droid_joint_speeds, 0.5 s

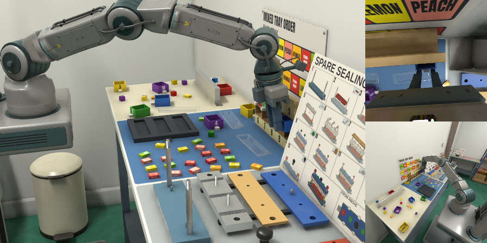R joints 38 64 20 45 -14 65 -27, 703 -354 86, 17 0 -98, 4 -100 0, 22. Torso joints 505. Base. Camera 206 -1472 558, 20 91 -36, 97 -22 -3

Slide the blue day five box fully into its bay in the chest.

[0.00, 0.02, 0.01, -0.02, 0.02, -0.04, -0.01, 0.80, 0.000, 0.000, 0.000, 0.000]
